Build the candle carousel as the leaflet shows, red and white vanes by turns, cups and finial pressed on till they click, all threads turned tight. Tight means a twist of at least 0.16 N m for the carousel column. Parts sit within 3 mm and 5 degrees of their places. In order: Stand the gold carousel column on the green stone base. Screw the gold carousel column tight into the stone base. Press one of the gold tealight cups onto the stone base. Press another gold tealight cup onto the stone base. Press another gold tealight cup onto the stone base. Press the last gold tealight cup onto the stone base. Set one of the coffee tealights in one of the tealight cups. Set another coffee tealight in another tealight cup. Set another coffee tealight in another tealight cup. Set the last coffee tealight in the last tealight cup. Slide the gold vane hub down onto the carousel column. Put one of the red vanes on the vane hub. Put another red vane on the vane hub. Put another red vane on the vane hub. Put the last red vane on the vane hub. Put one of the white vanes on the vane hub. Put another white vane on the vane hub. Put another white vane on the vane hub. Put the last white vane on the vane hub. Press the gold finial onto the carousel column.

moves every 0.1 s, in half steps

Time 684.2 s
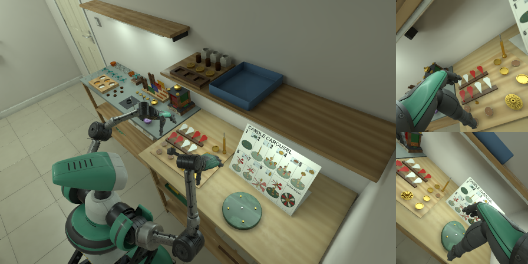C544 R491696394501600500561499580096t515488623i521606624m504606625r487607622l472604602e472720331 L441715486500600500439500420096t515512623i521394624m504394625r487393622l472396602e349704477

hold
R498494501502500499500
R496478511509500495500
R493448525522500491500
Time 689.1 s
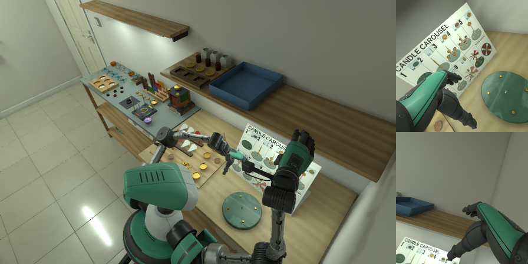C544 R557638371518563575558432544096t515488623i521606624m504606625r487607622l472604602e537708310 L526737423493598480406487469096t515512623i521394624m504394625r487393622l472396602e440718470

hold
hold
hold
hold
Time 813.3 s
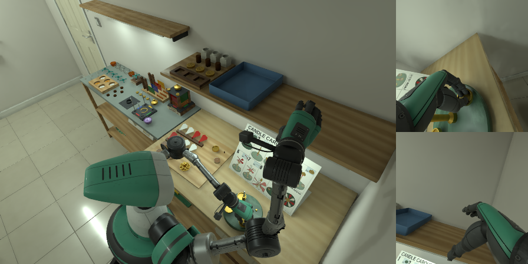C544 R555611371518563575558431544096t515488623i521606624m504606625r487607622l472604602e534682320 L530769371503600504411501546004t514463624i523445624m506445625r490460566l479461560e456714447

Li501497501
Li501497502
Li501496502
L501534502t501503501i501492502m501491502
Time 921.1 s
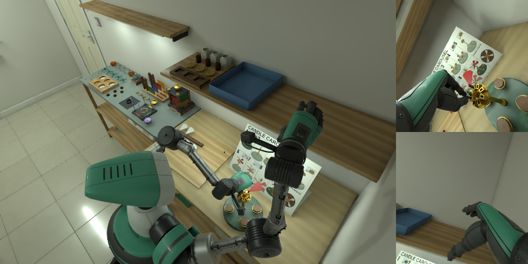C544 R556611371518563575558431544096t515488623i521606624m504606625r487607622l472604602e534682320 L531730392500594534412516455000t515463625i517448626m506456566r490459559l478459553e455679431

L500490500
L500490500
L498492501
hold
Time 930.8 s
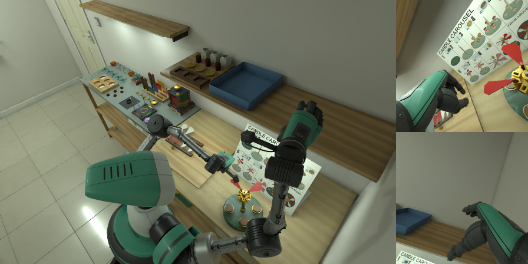C544 R556611371518564575558431544096t515488623i521606624m504606625r487607622l472604602e534682320 L512728420485597518435505424003t515466624i516441626m507456574r490459564l478460558e441677448

L423528600496468495500r500501501l501501502e426506568
L423532600496468495500r500501501e425518566
L421536598496466495500l501501500e420508552
L423538597499464496500l500501500e418500540
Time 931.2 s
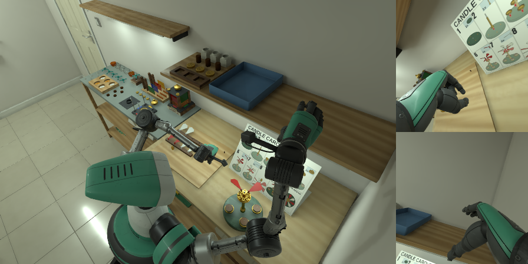C544 R557611371518564575558431544096t515488623i521606624m504606625r487607622l472604602e534682320 L495735441486598512456504410003t515466624i516441626m507456574r490460566l479461559e424678462

L422536596499460496500e421510537
L422538596498458494500e423522536
L422540596498456494500e424528532
L422538596500452494500e430532527
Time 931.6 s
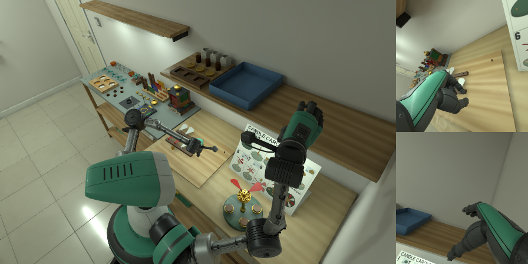C544 R556611371518563575558431544096t515488623i521606624m504606625r487607622l472604602e534682320 L479743461488599506486504401003t515466624i516441626m507456574r490460566l478461560e407682470

L420538594500450494500e428536524
L420536594500448494500e431536518
L420534594503446495500e437536513
L420532594503446495500e439536509
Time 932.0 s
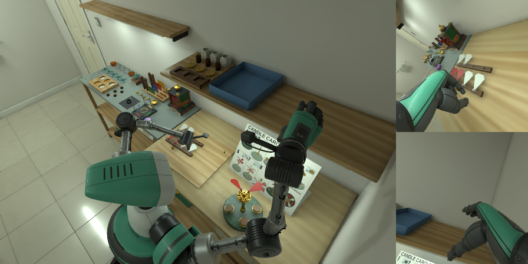C544 R556611371518563575558431544096t515488623i521606624m504606625r487607622l472604602e534682320 L462751481491600502525504403003t515466624i516441626m507456574r490460566l478461560e392690474

L422532596503446495500e446536505
L422530596505448496500e446534502
L423530591505450496500e453538501
L429526586505454496500
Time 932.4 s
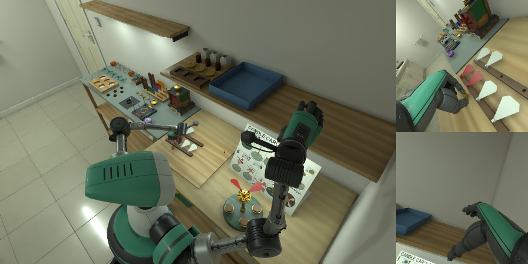C544 R556611371518563575558431544096t515488623i521606624m504606625r487607622l472604602e534682320 L446757501495600501559504420003t515466624i516441626m507456574r490460566l478461560e380698475

L443524569506462498500
L462522547506470498500
L481522524504482499500
L495522507
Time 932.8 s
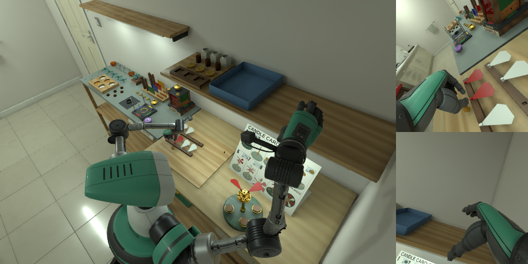C544 R556611371518564575558431544096t515488623i521606624m504606625r487607622l472604602e534682319 L439763510496600503573505432003t515466624i516441626m507456574r490460566l478461560e377702475

L500514500
hold
hold
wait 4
L503512500
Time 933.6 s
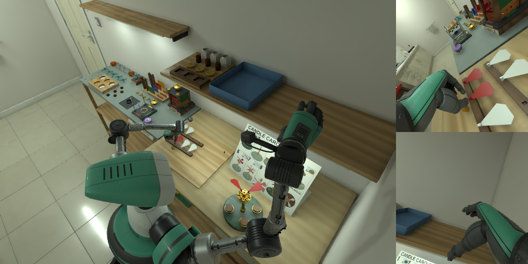C544 R556611371518563575558431544096t515488623i521606624m504606625r487607622l472604602e534682319 L439764510495600503573506432003t515466624i516441626m507456574r490460566l478461560e377703475

L504526502500500497500
L504530505
L501524504
L501514502
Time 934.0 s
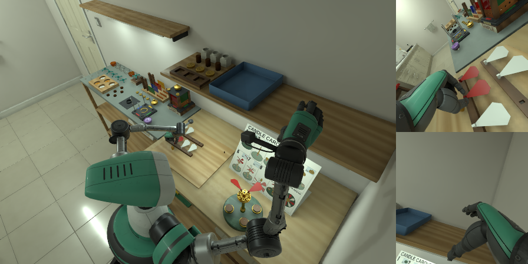C544 R556611371518564575558431544096t515488623i521606624m504606625r487607622l472604602e534682319 L440769511497600503573505432003t515466624i516441626m507456574r490460566l478461560e378704476

hold
hold
hold
Lt500495500i501505500
hold
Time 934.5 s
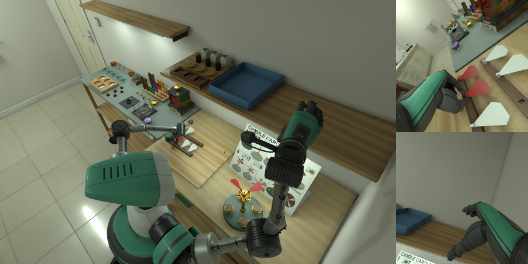C544 R556611371518563575558431544096t515488623i521606624m504606625r487607622l472604602e534682319 L440770511497600504573505432001t515465624i516441626m507456574r490460566l478461560e378704476

Lt500495500i501506500
Lt500495500i501506500
Lt500498499i500503499
Lt500495498i501506497m500500498r500500498l501499498
